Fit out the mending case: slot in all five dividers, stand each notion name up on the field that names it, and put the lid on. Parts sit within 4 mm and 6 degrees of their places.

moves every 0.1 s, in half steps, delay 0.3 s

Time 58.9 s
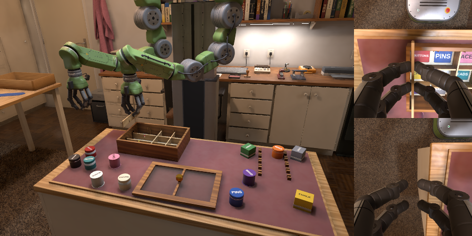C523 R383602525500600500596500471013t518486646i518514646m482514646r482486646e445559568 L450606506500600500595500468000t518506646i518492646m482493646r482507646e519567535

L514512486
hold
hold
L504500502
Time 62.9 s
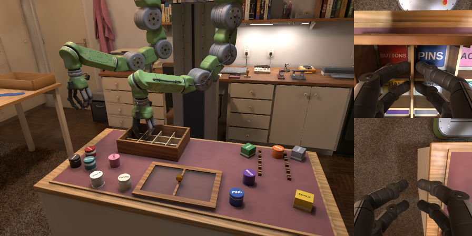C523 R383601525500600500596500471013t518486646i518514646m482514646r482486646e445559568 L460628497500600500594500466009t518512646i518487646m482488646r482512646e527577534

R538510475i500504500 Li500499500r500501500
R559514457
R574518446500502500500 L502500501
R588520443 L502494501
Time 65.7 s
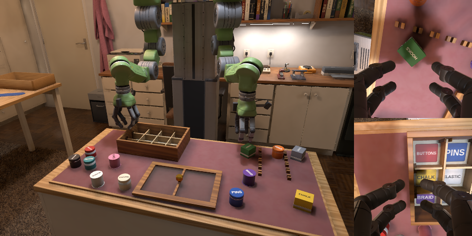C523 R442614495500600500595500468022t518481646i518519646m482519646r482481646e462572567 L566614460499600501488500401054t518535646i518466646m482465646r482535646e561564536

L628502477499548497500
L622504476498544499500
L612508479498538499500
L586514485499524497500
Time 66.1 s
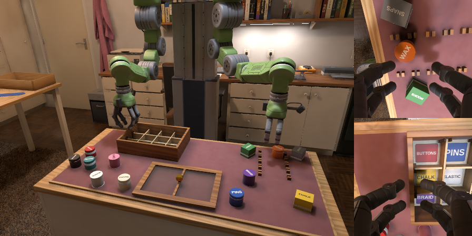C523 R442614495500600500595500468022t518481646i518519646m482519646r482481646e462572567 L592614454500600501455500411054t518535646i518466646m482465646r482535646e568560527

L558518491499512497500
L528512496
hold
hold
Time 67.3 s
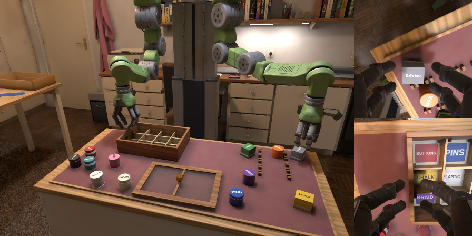C523 R442614495500600500595500468022t518481646i518519646m482519646r482481646e462572567 L619617449500600500432500427054t518535646i518466646m482465646r482535646e580556516

hold
R498520504
R496538505501500498500
R497542503
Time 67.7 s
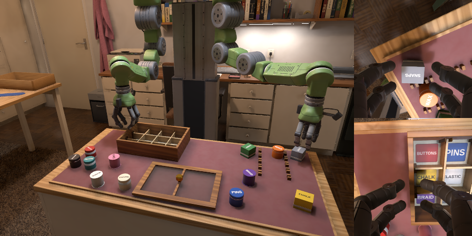C523 R442614495500600500595500468022t518481646i518519646m482519646r482481646e462572567 L618617449500600500432500427054t518535646i518466646m482465646r482535646e580556516

R497534501
R499522502
hold
R498502504
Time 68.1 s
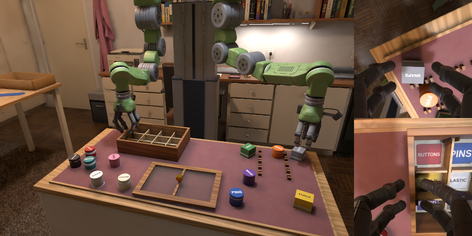C523 R442620495500600500595500468022t518481646i518519646m482519646r482481646e462574568 L619617449500600500432500427054t518535646i518466646m482465646r482535646e580556516

Rt500503500i500498500m500498500r500502500
Rt500505500i500495500m500496500r500504500
hold
Rt500505500i500495500m500496500r500504500
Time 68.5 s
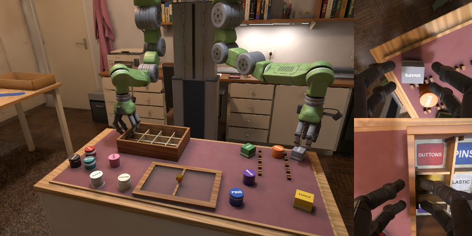C523 R442622495500600500595500468022t518481646i518519646m482519646r482481646e462575568 L619617449500600500432500427054t518535646i518466646m482465646r482535646e580556516

Rt500505500i500495500m500496500r500504500
R499502502t500505500i500495500m500496500r500504500
Rt500505500i500495500m500496500r500504500
Rt500499500i500499500m500496500r500504500
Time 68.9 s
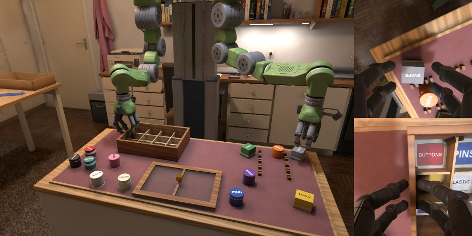C523 R442622495500600500595500468010t518487646i518513647m482515646r482485646e462575568 L619617449500600500432500427054t518535646i518466646m482465646r482535646e580556516

Ri500500499m500495500r500504500
Rt500505498i500494498m500496499r500503499
Rt500512495i500485493m500488494r500512494
Rt500518492i500477489m500479489r500521489
R497502503t500519491i500475487m500476487r500524487
R487500505r500523488
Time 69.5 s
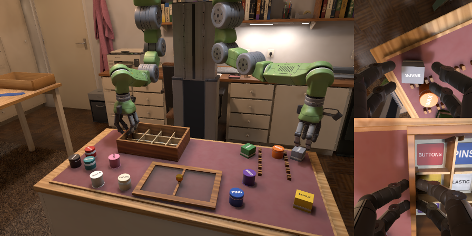C523 R442622495500600500595500468006t518489647i518511647m482511647r482489647e462575568 L619617449500600500432500427054t518535646i518466646m482465646r482535646e580556516

R474500511i500475487r500522489
R462500515t500516492m500477488r500521489
R457500515
R456500517m500476487
R456500517
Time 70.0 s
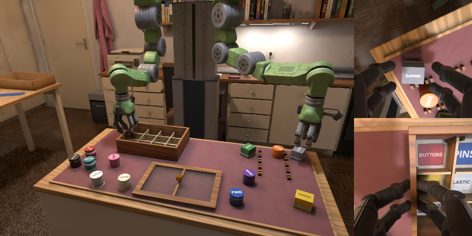C523 R440622496501600500595499468003t518492646i518510647m482510646r482491646e461575568 L619617449500600500432500427054t518535646i518466646m482465646r482535646e580556516

R457500515
R457500515
R457500515
R455500514
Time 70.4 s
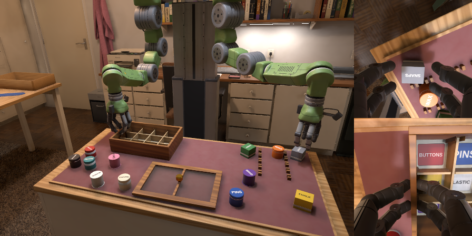C523 R432622499501600500595499468003t518492646i518510647m482510646r482491646e460575569 L619617449500600500432500427054t518535646i518466646m482465646r482535646e580556516

R455500516
R455500516
R457500515
R462500513t500512494i500480490m500482491r500516492
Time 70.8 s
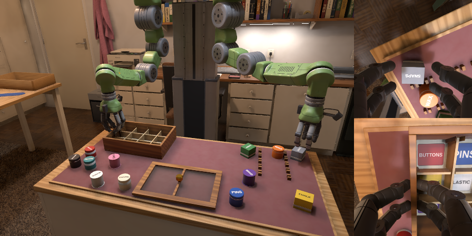C523 R425622501501600500595499468003t518492646i518510647m482510646r482491646e458575569 L619617449500600500432500427054t518535646i518466646m482465646r482535646e580556516

R475502509t500504499i500493498m500493498r500505498
Rt500499500i500501500m500501500r500499500
Rt500498500
Rt500498500i500501500m500501500r500498500
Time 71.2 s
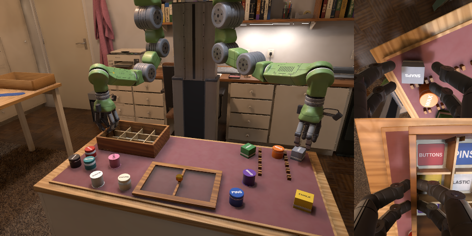C523 R417622504501600500595499468003t518492646i518511647m482511646r482491646e456574568 L619617449500600500432500427054t518535646i518466646m482465646r482535646e580556516

Rt500498500i500501500m500501500r500497500
Rt500494500i500504499m500504499r500494500
Rt500493500i500506499m500507499r500493500
Rt500494500r500494501
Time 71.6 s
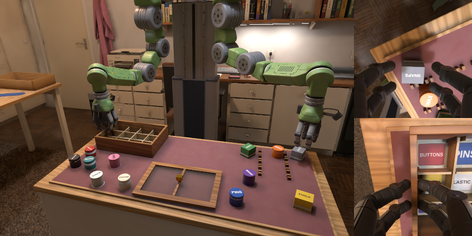C523 R416622504501600500595499468008t518490646i518514647m482514647r482490646e456574568 L619617449500600500432500427054t518535646i518466646m482465646r482535646e580556516

Ri500503500m500503500
R499498502
R499484502m500499500
R499468502
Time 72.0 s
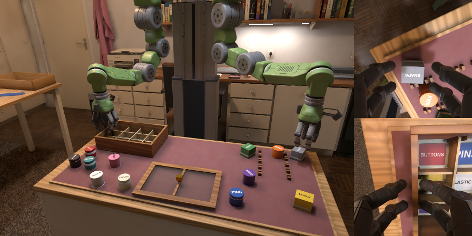C523 R415622504500600500595500468020t518483647i518519646m482519646r482483646e456574568 L618617449500600500432500427054t518535646i518466646m482465646r482535646e580556516

R501464503
R499470502i500499500
R499484502
hold
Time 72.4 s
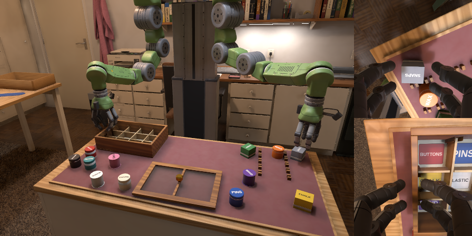C523 R415618504500600500595500468022t518481647i518520647m482519646r482482647e456573568 L618617449500600500432500427054t518535646i518466646m482465646r482535646e580556516

hold
hold
R494502482t500497500i500503500m500502500r500497500
R491502459t500494500i500506500m500506500r500493500
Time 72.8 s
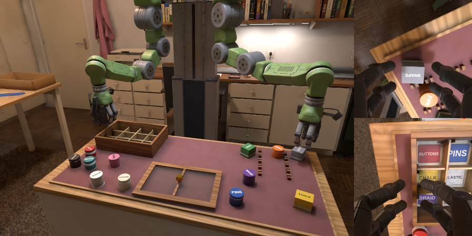C523 R416614504500600500595500468021t518481647i518519646m482519646r482482647e456571567 L618617449500600500432500427054t518535646i518466646m482465646r482535646e580556516

R485502437t500494500i500506500
R479502420
R476500406
R476500401499502502500e463466416 Le501498498
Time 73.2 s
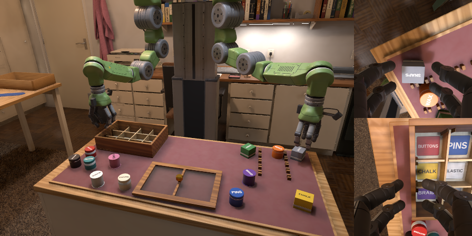C523 R414614499500600500595500468029t518477647i518522646m482522646r482478647e454570564 L619617449500600500432500427054t518535646i518466646m482465646r482535646e580556516

R477502408
R482506421
R485512442
R490514461
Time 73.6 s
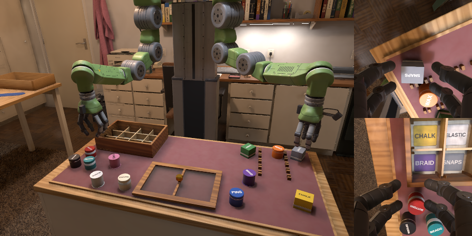C523 R409614478500600502595500467034t518475647i518525647m482525646r482475647e446566547 L618617449500600500432500427054t518535646i518466646m482465646r482535646e580557516

R494512482
hold
R499502502
hold
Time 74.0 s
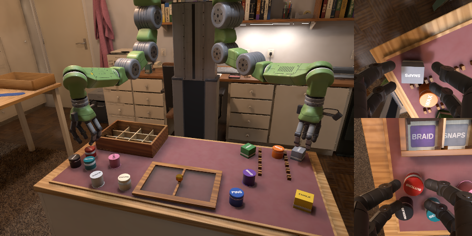C523 R407616467500600502594501467034t518475647i518525647m482525646r482475647e442561536 L618617449500600500432500427054t518535646i518466646m482465646r482535646e580557516

R499504502
R501520503498500499500
R501538503
R500542504
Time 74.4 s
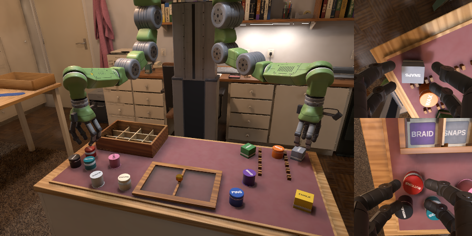C523 R407616467500600501594500467034t518475647i518525647m482525646r482475647e442562535 L619617449500600500432500427054t518535646i518466646m482465646r482535646e580557516

R499536502t500503500i500497500m500498500r500503500
R499524502t500505500i500495500m500496500r500505500
R499512502t500505500r500505500
Rt500505500i500495500m500496500r500505500
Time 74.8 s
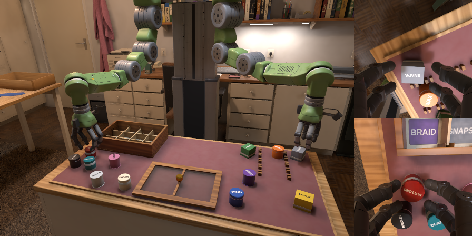C523 R407623467500600500594500467034t518475647i518525647m482525646r482475647e442564536 L618617449500600500432500427054t518535646i518466646m482465646r482535646e580557516

Rt500505500i500495500m500496500r500505500
Rt500505500i500495500m500496500r500505500
Rt500501499i500498499m500498499r500503499
Rt500504498i500493497m500493498r500507497
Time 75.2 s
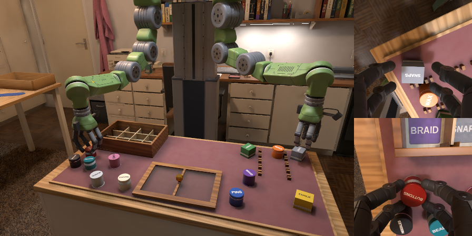C523 R407626467500600500594500467024t518480647i518520647m482521646r482480647e442565536 L618617449500600500432500427054t518535646i518466646m482465646r482535646e580557516

Rt500508497i500488495m500488496r500512495
R499496502t500509497i500486495m500487496r500513495
R499484502t500507497i500489496m500490496r500511496
R501462503t500505498i500491497m500493497r500508497
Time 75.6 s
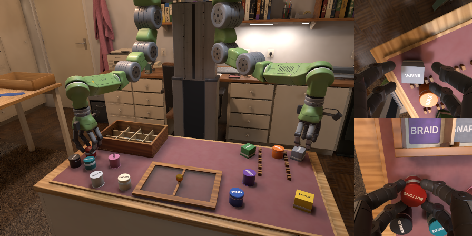C523 R407626467500600500594500467020t519483646i518518646m482520646r482482646e442565536 L618617449500600500432500427054t518535646i518466646m482465646r482535646e580557516

R503440508r500509497
R514426529503500503500m500492498
R528426557507500505500t499506498i500490497m500491497r500511496
R544452587511498509500t499507498i500488496m500489497r500512496
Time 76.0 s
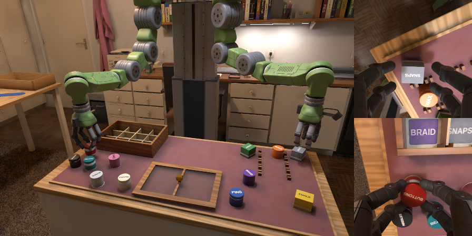C523 R407620467500600500594500467018t519484646i518518646m482519646r482482646e442564536 L618617449500600500432500427054t518535646i518466646m482465646r482535646e580557516

R556482607515498511500t500507497m500489496r500513495
R561500616515500511500
R558504617515500511500
R554508611516500509500
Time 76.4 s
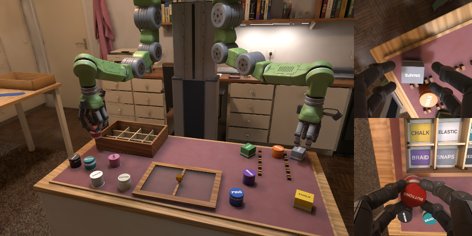C523 R414607480494600504595507468018t518484646i518517646m482519646r482483646e447563544 L618617449500600500432500427054t518535646i518466646m482465646r482535646e580557516

R548512600514500508500
R537518578510500506500
R526522554
R512518529
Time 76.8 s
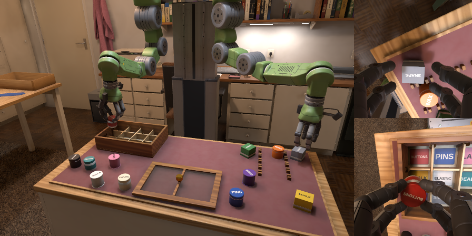C523 R426607504487598513594517469017t519484646i518517646m482518646r482483646e459565564 L619617449500600500432500427054t518535646i518466646m482465646r482535646e580557516

Rt499504499i500492497m500493498r500508497
R499504502503500499500
hold
hold
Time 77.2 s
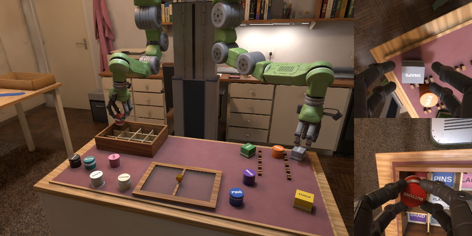C523 R431610513485598516593520470017t519484646i518517646m482518646r482483646e463566575 L619617449500600500432500427054t518535646i518466646m482465646r482535646e580557516

R498514504502494496500 L498520504
R498526504505490493500 L498540504
R497542501505490493500e496502494 L497546503e499508502
R498554499502492494500 L497540501t500498500i500502500m500503500r500498500
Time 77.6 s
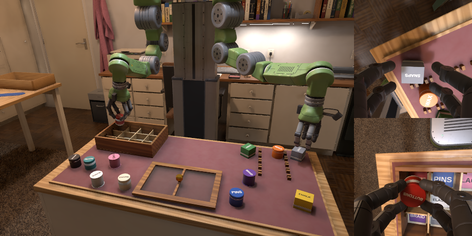C523 R431610513485597517593519470018t519483646i518517646m482519646r482482646e463566574 L619617449500600500432500427054t518535646i518466646m482465646r482535646e580557516

R499552502 L497526501t500495500i500505500m500505500r500495500
R499540502i500493498m500494498r500508498 L499512502
R500522504500500500500t500501499i500498499m500498499r500503499 L501502503498500499500t500495500i500505500m500505500r500495500
Rt500499500i500501500m500501500r500499500 Lt500496500i500505500m500505500r500495500
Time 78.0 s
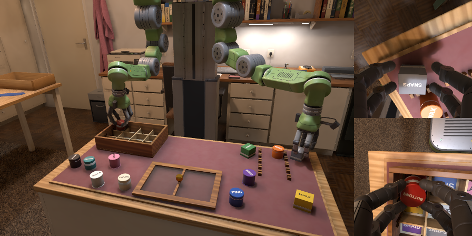C523 R431619513488597519596516477018t519483646i518517646m482519646r482482646e463568573 L618626449500600501432500427052t518534646i518466646m482467646r482534646e580559516

Rt500499500i500501500m500501500 L499502502t500499500i500501500m500502500r500498500
Rt500498500i500502500m500502500r500498500 Lt500497500i500505499m500506499r500493499
Rt500497500i500503500m500502500r500497500 Lt500494498i500510497m500512497r500488497
Rt500497500i500503500m500503500r500496500 Lt500493498i500511497m500514497r500486497
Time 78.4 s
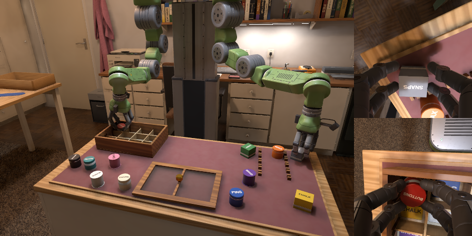C523 R431623513488597519596516477020t519482646i518518646m482520646r482481646e463571574 L618626449500600500432500427040t518528646i518472646m482471647r482531647e580560517

Ri500504500r500496500 Lm500513497
R499502502499500502500m500501500r500496500 L499500502r500487497
R501494503499500513500r500496500 L499494502t500504502i500492503m500503500r500496500
R501486503496500524500i500503501m500499500 L498484504
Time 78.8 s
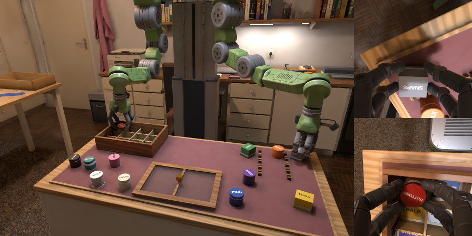C523 R431623513488597519596516477025t519479646i518520646m482522646r482480646e463571574 L618627449500600500432500427025t518522645i518481644m482472646r482529646e580560516

R498488504498500527500t500499500i500501501r500500501 L497462503m500504500r500495500
R493496508499500523500r500501500 L490440504500496500500r500494500
R488500508499500513500t500499500m500500501r500501500 L461428510500488500500t500501500m500506499r500493499
R488502508t500499500m500501501 L431428515500478500500m500507499r500492499
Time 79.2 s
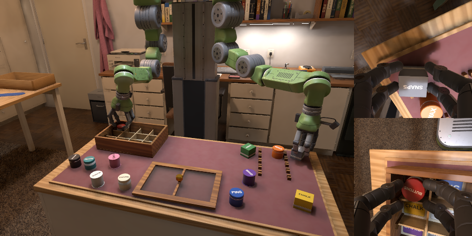C523 R431621513477596518594527477028t519479646i518523646m482522646r482476646e464571576 L618624449500600500432500427033t518525646i518476646m482471647r482530647e580559517

R490496504 L403450521502470501500m500508499
R493488501t500496500i500503500m500503500r500497500 L384476526502464501500r500491498e452516539
R485476494499500497500m500504500 L376494529502460501500m500509498e452526543
R471468486496500494500m500503500 L374502528502458501500m500510498r500490498e457520543
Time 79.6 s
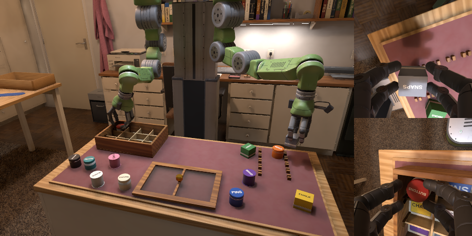C523 R429620514469593518591534477030t519477646i518523647m482523647r482477646e465572578 L609610451501600499440500420036t518526646i518475646m482470647r482529647e576556520

R439476475491500485500 L375504526502458501500e463510539
R413492471488500478500 L376504527501460503500m500511497
R399500482484500472500e455488458 L374502528501460503500m500512497r500489497
R400500500481500468500 L372502528501460503500
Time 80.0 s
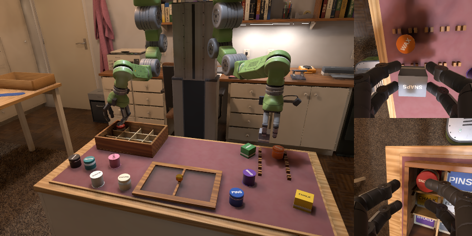C523 R424614512472595516592531476036t519474646i518526647m482526647r482474646e464570575 L583608457502600500466500406036t518526646i518475646m482470647r482529647e566560530

R419500512481500473500 L374504528502460501500m500512497r500488497
R445500514486500481500 L375504531502458501500m500513497r500487497
R475500509493500491500 L376502529499458502500
R494502504 L376504527499460502500m500514496
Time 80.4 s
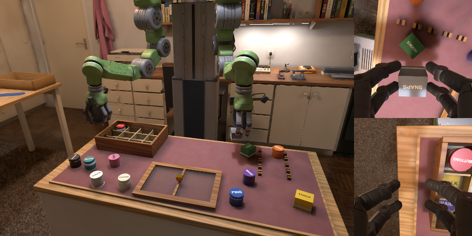C523 R404614509494600505596507474037t519474646i518526647m482526647r482474646e455568567 L556608462501600500494500400036t518526646i518475646m482471647r482529647e560563536

L376504527501460503500m500515496r500486496
L376504527501458503500r500485496e468500483
L376502527501458503500m500515496e463496479
L376502529501460503500m500516496r500484496e458496476
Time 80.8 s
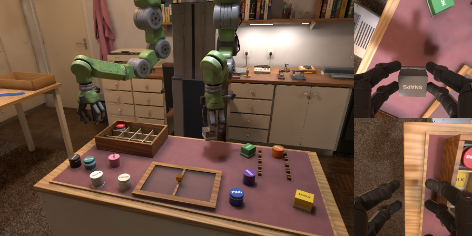C523 R399614510500600500597500474037t519474646i518526647m482526647r482474646e450567566 L530608468502600500524500403036t518526646i518475646m482471647r482529647e555567538

L376502527499460502500e452494476
L375502526499460502500m500517495r500483495
L376502529501460503500
L376502527501458503500m500518495
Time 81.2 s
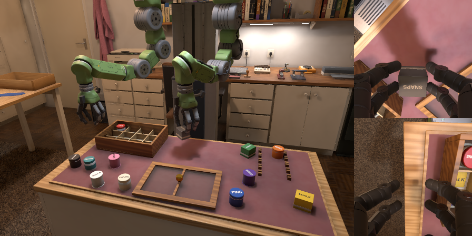C523 R399614510500600500596500474037t519474646i518526647m482526647r482474646e450568566 L504608473501600501551500414036t518526646i518475646m482471647r482529647e547567534

L376502527499458502500r500482495
L375502526499460502500m500519495
L376502529499460502500r500481495
L378502528499460502500
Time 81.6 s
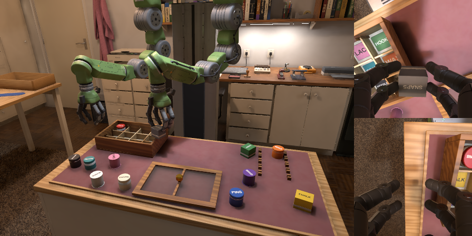C523 R399614510500600500596500474037t519474646i518526647m482526647r482474646e450568566 L481608478501600501572500430036t518526646i518475646m482471647r482529647e534567528

L385506527501464503500m500520494r500480494
L397510525501470503500
L421516519498482504500m500521494
L447518513498492504500r500479494
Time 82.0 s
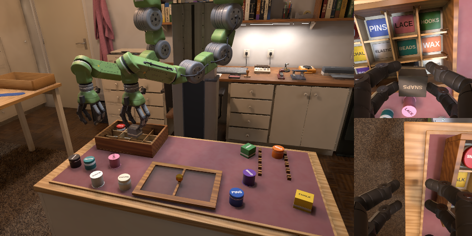C523 R399614510500600500596500474037t519474646i518526647m482526647r482474646e450568566 L452608484502600502590499457036t518526646i518475646m482471647r482529647e516565524

L475512507
Lm500522493r500478493
L502502501
L502502501m500523493
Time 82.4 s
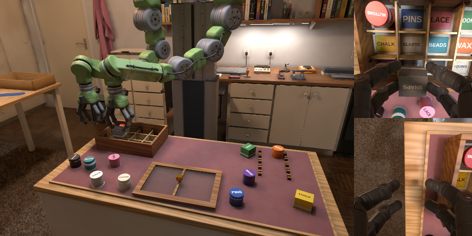C523 R399614510500600500596500474037t519474646i518526647m482526647r482474646e450568566 L436611487501600502595499467036t518526646i518475646m482472647r482528647e504560522

Lr500477493
Lm500524493
Lr500476493
R504500500 L504502500r500476492
hold
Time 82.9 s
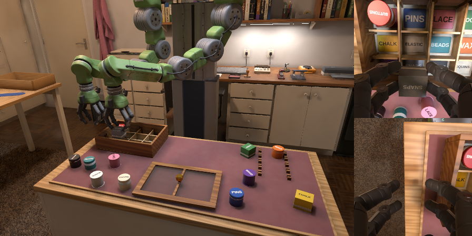C523 R399614510500600500596500474037t519474646i518526647m482526647r482474646e450568566 L436612487500600502595500467036t518526646i518475646m482472647r482528647e504560522

L504500502m500525492r500475492
hold
Lm500526492
Lr500474492
